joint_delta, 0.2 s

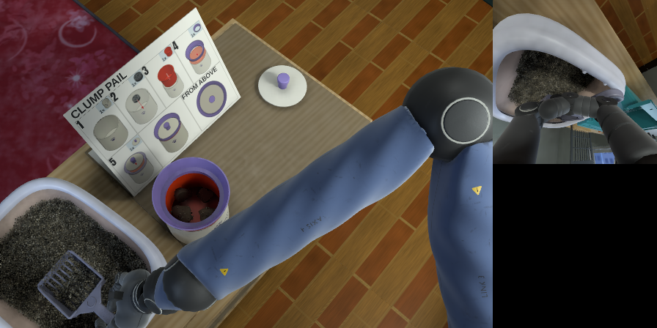R joints 130 22 -121 121 -36 -2 54, 706 114 180, 35 44 -83, -73 68 5, 0, tips 0 -3 165, 15 -28 118, -15 32 178. Torso joints 531. Base. Camera 444 -28 1173, 30 -26 -92, -65 -76 0

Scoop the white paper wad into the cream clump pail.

R500500500500500499500500t500506497i500500499m500485495 B500500500
